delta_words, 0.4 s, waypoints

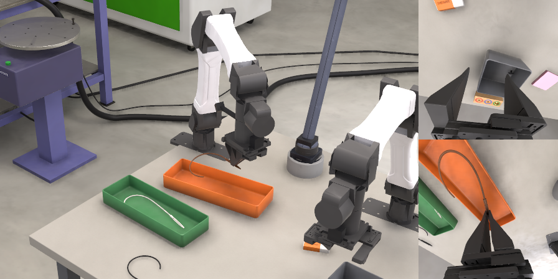R 75 949 1502, 0 100 -1, 80 0 60, 5. L 301 941 1139, -2 100 -2, 83 1 -55, 75. Camera 1055, 1 51 86, 100 -1 0

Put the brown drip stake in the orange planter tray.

R down 29 near 4 tipnear 1 ccw 1 close 3 L right 0
